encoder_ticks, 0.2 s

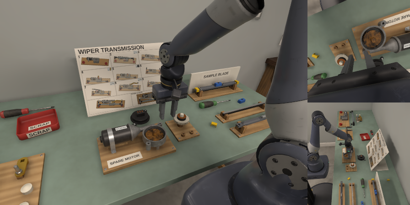R joints -15 25 108 0 48 17, 402 94 977, 0 0 -100, 2 100 0, 34. Torso joints 550. Base. Camera -22 348 1359, 75 -35 -56, -40 -92 4
1872,2328,3272,2044,2590,2239,34,550,0,0,2048

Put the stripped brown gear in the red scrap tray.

1796,2327,3275,2049,2588,2312,34,550,0,0,2048
